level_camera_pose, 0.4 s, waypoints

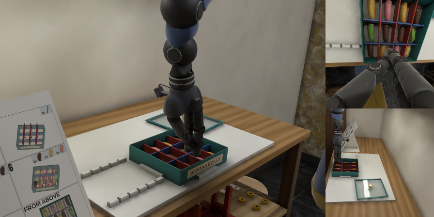R 81 441 926, 12 98 13, 68 -17 71, 0, tips 0 27 173, 15 29 192, -15 27 190. Base. Camera 533, 2 34 94, 100 -5 0
R520610482512598513568483571000t500500500i500500500m500500500 B500500500

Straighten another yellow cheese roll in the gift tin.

R518616479503598521570483570000t500518483i500492499m500494501
